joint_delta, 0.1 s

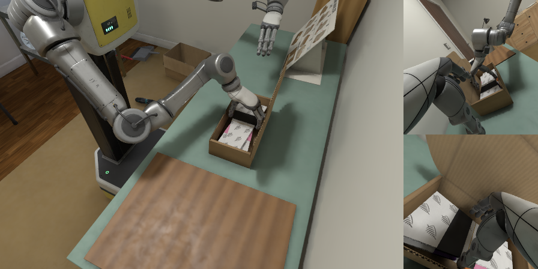R joints 44 17 -58 100 12 -90 69, 634 17 865, 0 0 -100, 100 2 0, 97, tips 9 -5 134, 25 107 136, 7 108 135, -11 108 132. L joints 29 59 -15 104 114 -67 -51, 595 262 1003, 8 -42 -91, -16 89 -42, 104, tips 9 11 133, 25 -111 135, 6 -113 134, -11 -114 131. Torso joints 752. Base. Camera 771 -633 1525, -29 58 -76, 90 44 0

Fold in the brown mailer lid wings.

R505538531563539477460501t500500500i500501500m500500500r500500500 L500500500501499501501500t500500500i500497499 B500500500
